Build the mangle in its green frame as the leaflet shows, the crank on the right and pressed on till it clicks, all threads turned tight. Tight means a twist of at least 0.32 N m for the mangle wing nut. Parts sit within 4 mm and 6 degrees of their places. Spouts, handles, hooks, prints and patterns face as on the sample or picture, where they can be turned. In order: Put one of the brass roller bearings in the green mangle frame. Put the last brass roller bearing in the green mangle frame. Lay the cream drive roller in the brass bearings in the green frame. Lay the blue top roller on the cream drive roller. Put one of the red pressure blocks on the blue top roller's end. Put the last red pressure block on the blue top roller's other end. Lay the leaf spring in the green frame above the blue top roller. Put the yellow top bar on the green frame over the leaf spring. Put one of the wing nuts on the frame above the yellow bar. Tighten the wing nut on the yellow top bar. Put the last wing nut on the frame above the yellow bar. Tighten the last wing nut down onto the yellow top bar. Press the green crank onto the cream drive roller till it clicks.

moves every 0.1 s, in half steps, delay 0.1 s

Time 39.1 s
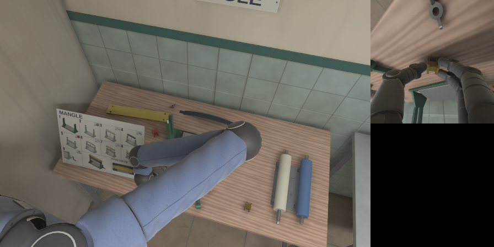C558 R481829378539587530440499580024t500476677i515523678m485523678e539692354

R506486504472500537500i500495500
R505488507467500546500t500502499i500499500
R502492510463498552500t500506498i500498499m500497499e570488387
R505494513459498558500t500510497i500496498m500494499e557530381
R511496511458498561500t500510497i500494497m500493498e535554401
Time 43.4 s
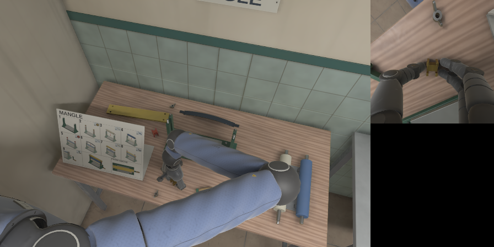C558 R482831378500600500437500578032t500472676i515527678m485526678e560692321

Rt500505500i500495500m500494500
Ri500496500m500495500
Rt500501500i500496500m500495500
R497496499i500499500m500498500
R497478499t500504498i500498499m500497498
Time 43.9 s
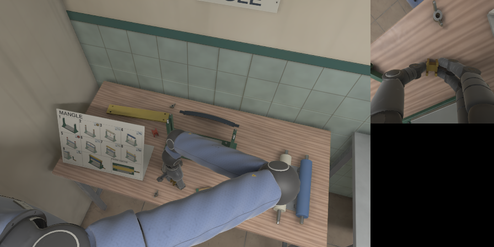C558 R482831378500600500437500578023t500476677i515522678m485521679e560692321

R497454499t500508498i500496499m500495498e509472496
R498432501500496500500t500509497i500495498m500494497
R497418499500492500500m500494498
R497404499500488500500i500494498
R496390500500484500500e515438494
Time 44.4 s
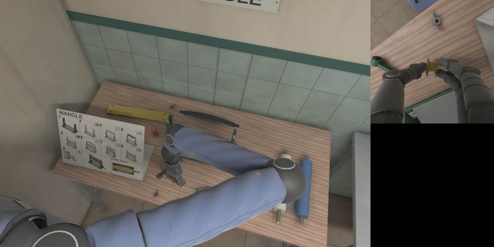C558 R482819378500600500435499576022t500477676i515522678m485521678e562685320

R496384502500482500500e512432497
R497382503497480499500e514432497
R497388510497480499500e510438498
R497398519500480500500e503440503
R494410533500482500500e496422521
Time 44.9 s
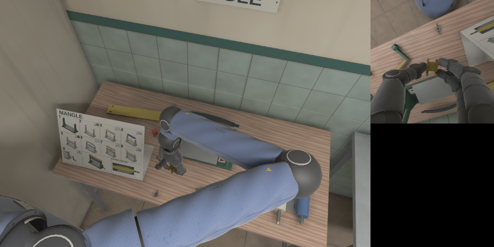C558 R482790379499600501424499565021t500477676i515522678m485521678e566669319

R493422546498482501500
R492434560498482501500
R494446570500482500500e477424549
R495456582499480498500e468426559
R493462598501480497500e468452559
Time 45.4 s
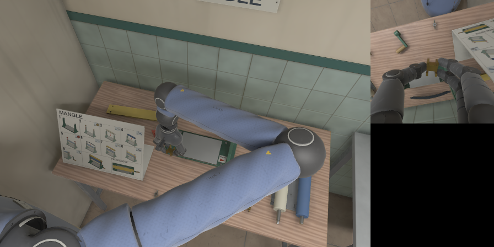C558 R481771391499600500414499552021t500477676i515522678m485521678e563651327

R491476603500482500500e465488558
R494472613502482499500e461480562
R492480607500482500500e452462567
R492482601502484499500e451460564
R493486583502486499500e461476548
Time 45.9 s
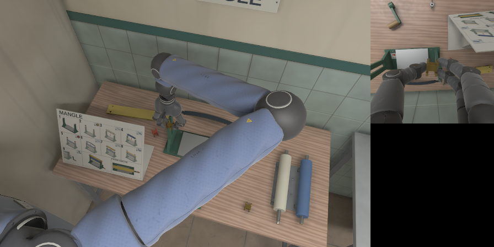C558 R480765419499600499407499536021t500477676i515522678m485521678e551641345

R494496559502490499500e473500535
R498506533502494499500e488510518
R499514513e492512512
R498514501
hold
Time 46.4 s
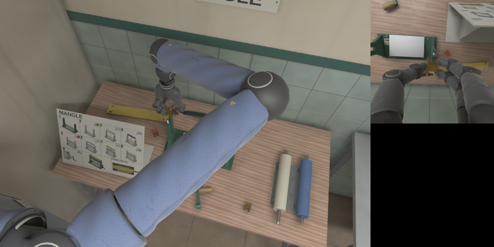C558 R480765433499600500404499528021t500477676i515522678m485521678e544638354

hold
R496496500
hold
hold
hold
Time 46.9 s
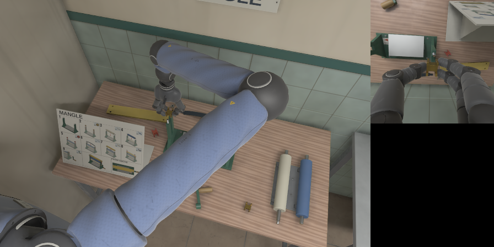C558 R479766434499600500404499528021t500477676i515522678m485521678e544638354

hold
R492506497500496500500
R488516496500492500500t500506498i500495498
R488530498i500496499m500495499
R494536500
R497534499t500505499
R497528497
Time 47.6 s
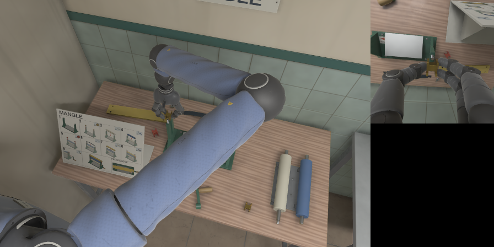C558 R478772434499600500403499525022t500477676i515522678m485521678e543642356

R497524497
R497522497504498498500m500496499
R497532497512500497500e508518492
R496544495524500495500
R496554491537500491500i500497499
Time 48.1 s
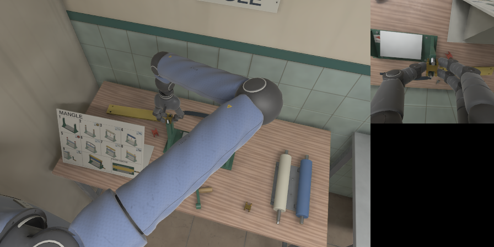C558 R478780434500600503403499525022t500477677i515522678m485521679e543647356

R495558489549500488500
R495560489555502486500e538568450
R495560489555502486500e534574451
R494558492547500489500e525574455
R497558493536500492500
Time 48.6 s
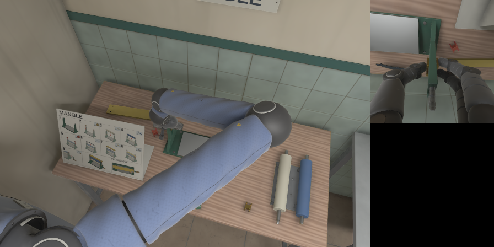C558 R478796433510590542403499524022t500477677i515522678m485521679e551661347

R498550494520500496500
R498544496
R497532499502500499500
R497520499
R497508497
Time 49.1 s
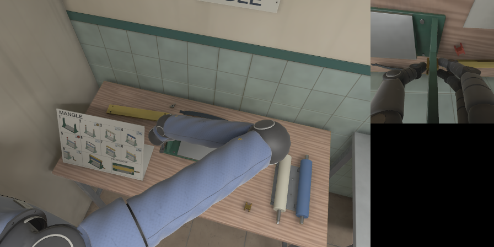C558 R478809432513582555403499524022t500477677i515521678m485521679e552674343

hold
hold
Rt500503499i500499500m500498499
Rt500499500i500499500m500499500
Rt500498500i500501500m500502500
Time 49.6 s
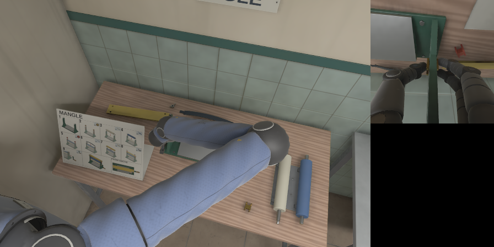C558 R478810432513582556403499524022t500476677i515522678m485521679e552675342

R497498499t500497500i500503500m500503500
Rt500496500i500504500m500504500
Rt500495500i500506500m500507500
Ri500504500
Ri500503500m500504499
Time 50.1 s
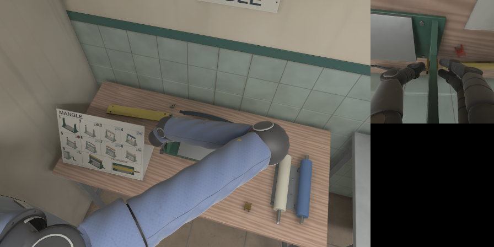C558 R478811432513582556403499524033t500471677i515527678m485527679e552675342

Rm500501499
hold
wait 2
R497474499e502484499
R497448499498500501500e506466498
R496418502486500503500e504442505
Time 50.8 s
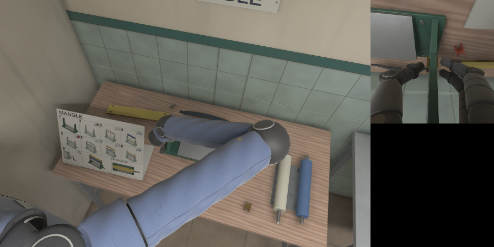C558 R478807432513582556403499524036t500470677i515528678m485529678e552674342

R498402505471498508500e499422513
R497394510454498510500e491434521
R502398510441500514500t500498500i500502500m500502500e484470524
R504396509436502513500i500503500e475472539
R503392507441502514500m500502500
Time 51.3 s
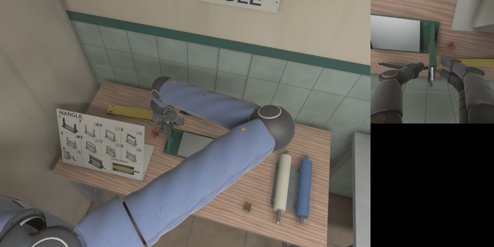C558 R478786433506595531403498523037t500469677i515529678m485529678e552660345

R504398498458502509500e469424541
R510408487478502505500e487428512
R530452464491502499500e516466476
R556506438496504500500e540506445
R573540425e552524427
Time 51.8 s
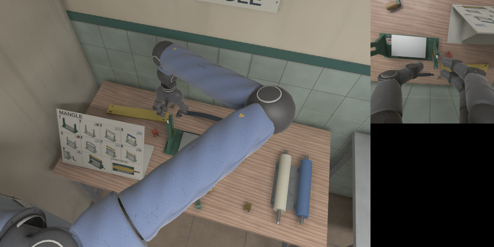C558 R483764428499600501403499526041t500468677i515531678m485531678e549645349

R576548423498504501500e553528420
R573548425e549526419
R571548425499502498500
R570546424499502498500
R572544423501504497500
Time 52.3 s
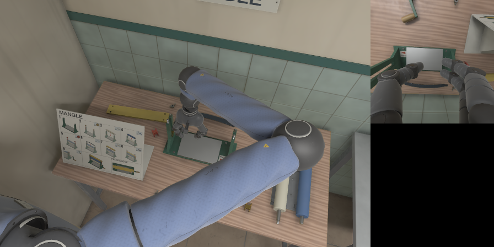C558 R504777409499600500404499529041t500468677i515531678m485531678e562651328

R574546422e537522411
R576546421500504500500e531518414
R575546424500504500500
R575546424
R573546425499502498500
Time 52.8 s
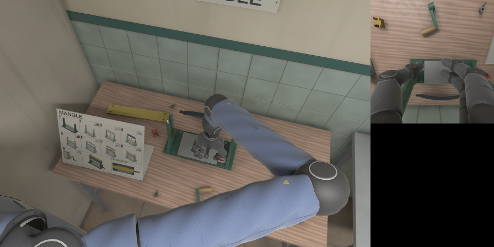C558 R524790389499600500405499532041t500468677i515531678m485531678e571657305

R573546425499504498500e518516417
R573546425e514514419
R575544424502504499500e510514420
R576546423
R575546424499504498500
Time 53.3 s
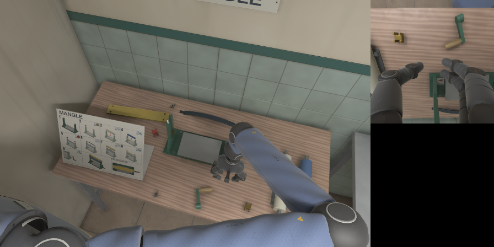C558 R544803369500600500406500534041t500468677i515531678m485531678e576661282

R573544425
R570542428501502497500
R560538436501502497500e500506448
R551532446
R538522461500502500500
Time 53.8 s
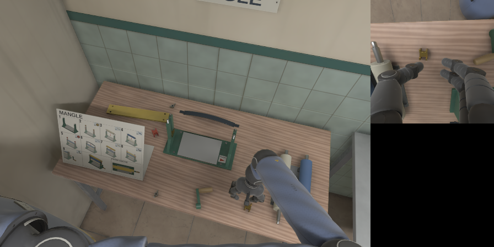C558 R563815351500600500407500536041t500468677i515531678m485531678e577664264

R526516470500502500500
R514504486
hold
hold
hold
hold
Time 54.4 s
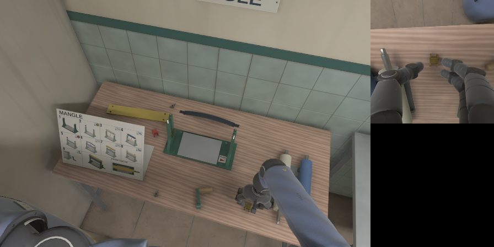C558 R568819346500600500407500537041t500468677i515531678m485531678e577664259

R497498497
hold
hold
hold
R493512499t500503499i500499500m500499500
R488528498t500506498i500497499m500496499
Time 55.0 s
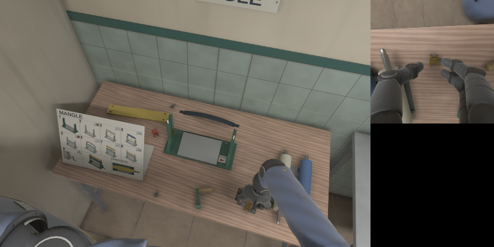C558 R568819346500600500407500537041t500468677i515531678m485531678e577664259

R491540499t500502500i500499500m500499500
R496542500t500503499i500497499m500497499
R497536497t500503501i500496501m500496501
R499524498m500496500
R499512498t500503501i500496501m500496501
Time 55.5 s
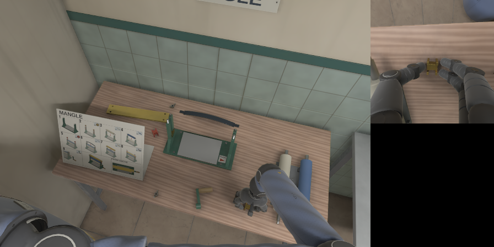C558 R567830346500600500407500537032t500473676i515528678m485527678e576668264

Rt500505500i500495500m500495500
Rt500505500i500494500m500495500
R497498499t500505500i500494500m500494500
Rt500500499i500498500m500499500
Rt500504499i500498499m500498499
R497496499t500507497i500496498m500496498
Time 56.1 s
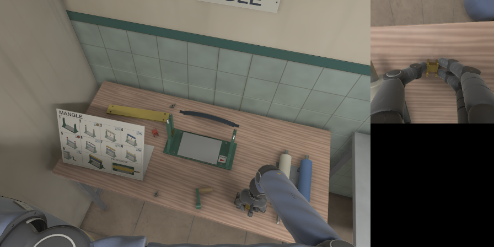C558 R567831346500600500407500537023t500476677i515522679m485522679e576669265

R497476499t500509497i500495498m500494498e501490497
R496452500e502480484
R496428502i500494498m500493498e502474473
R495416504
R492408527500498500500
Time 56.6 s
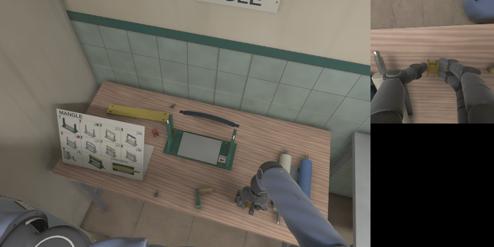C558 R567820346501600500407500537022t500478676i515522678m485522678e577665261

R485408554
R481412575498496501500
R477416585498496501500e502480562
R477416587498496501500e501474565
R477416585e499474565
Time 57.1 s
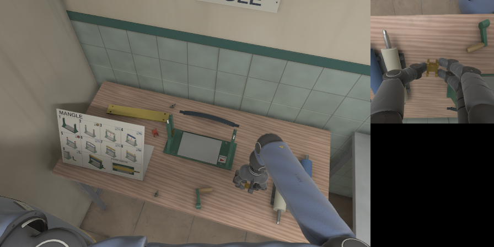C558 R563798362500600500406500535021t500478676i515522678m485522678e577660265

R479418585499496498500e496474569
R479416585e496474569
R478416587500496500500e494472570
R477418585e489474574
R479418585500496500500e487468574
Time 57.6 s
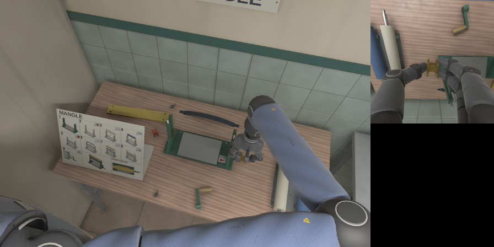C558 R558777385500600500405500532021t500478676i515522678m485522678e576652282

R479416585
R479414585500496500500
R478424583
R480446571499498498500e478466572
R483478554499498498500e478462561
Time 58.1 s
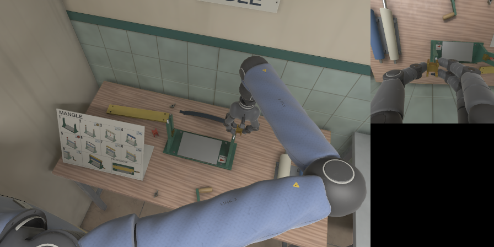C558 R553756407500600500404500529021t500478676i515522678m485522678e572643301

R493516529e486484538
R495544509
R498550496
R498536496
R497516497
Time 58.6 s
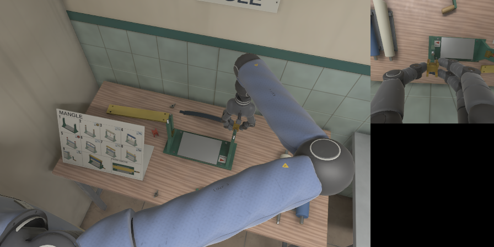C558 R552764413501600499404501529021t500478676i515522678m485522678e569641311

hold
hold
hold
hold
hold
hold
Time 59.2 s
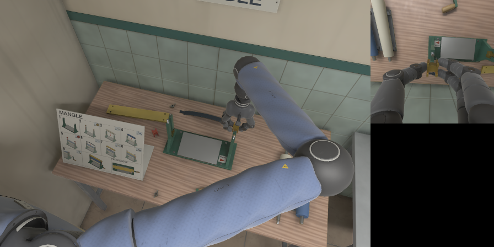C558 R551765412501600500404501529021t500478676i515522678m485522678e569642311

hold
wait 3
R496506495503498501500t500507498i500495499m500494498
R494516492505496502500t500506498
R496530491505496502500i500496499m500495498
R497534497
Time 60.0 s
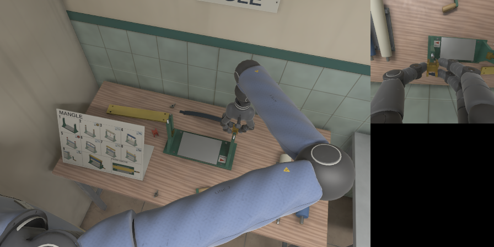C558 R551768412500600502404499527022t500478676i515522678m485522678e570644309

R497534497t500505499
R496526500
R497520499e500510504
R497522497502500499500m500496499e501510502
R496532495512500497500e506520482
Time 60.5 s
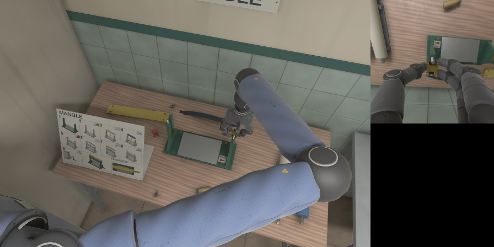C558 R551776412499600502404499526022t500477677i515522678m485522678e570648309

R496546495523500493500i500497499
R495552493539500488500
R494554492549500486500
R494556490555500486500
R494556492553500487500e516556396
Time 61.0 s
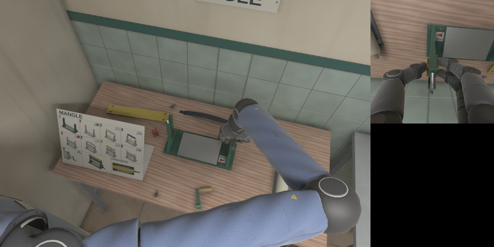C558 R551791411507595530403500526022t500477677i515522678m485522678e574656295

R495556493546502490500e507552423
R494556496534502493500e503546454
R494552496520500496500
R495542498
R496530500
